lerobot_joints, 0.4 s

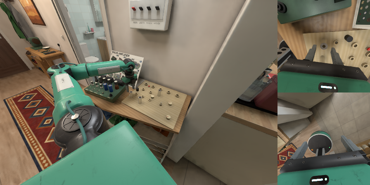R joints 84 38 -61 105 -88 115 -114, 551 -186 250, 0 0 -100, 0 -100 0, 110. L joints 92 95 -94 110 -91 88 -71, 422 579 100, 0 0 -100, 100 8 0, 48. Torso joints 606. Base. Head 52 40. Camera 107 69 566, 47 60 -64, 79 -62 0
{"right_j1.pos": 83.8, "right_j2.pos": 38.3, "right_j3.pos": -61.0, "right_j4.pos": 105.3, "right_j5.pos": -88.2, "right_j6.pos": 115.5, "right_j7.pos": -113.9, "right_grip.pos": 100, "left_j1.pos": 92.2, "left_j2.pos": 95.1, "left_j3.pos": -94.4, "left_j4.pos": 109.5, "left_j5.pos": -91.2, "left_j6.pos": 87.7, "left_j7.pos": -71.1, "left_grip.pos": 44, "t1.pos": 605.6, "forward.pos": 0.0, "left.pos": 0.0, "turn_left.pos": 0.0, "pan.pos": 51.9, "tilt.pos": 39.9}

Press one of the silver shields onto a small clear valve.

{"right_j1.pos": 83.8, "right_j2.pos": 38.3, "right_j3.pos": -61.0, "right_j4.pos": 105.3, "right_j5.pos": -88.2, "right_j6.pos": 115.5, "right_j7.pos": -114.0, "right_grip.pos": 100, "left_j1.pos": 90.7, "left_j2.pos": 95.4, "left_j3.pos": -95.4, "left_j4.pos": 109.7, "left_j5.pos": -91.8, "left_j6.pos": 85.1, "left_j7.pos": -71.2, "left_grip.pos": 44, "t1.pos": 605.6, "forward.pos": 0.1, "left.pos": 0.0, "turn_left.pos": 0.0, "pan.pos": 51.9, "tilt.pos": 39.9}
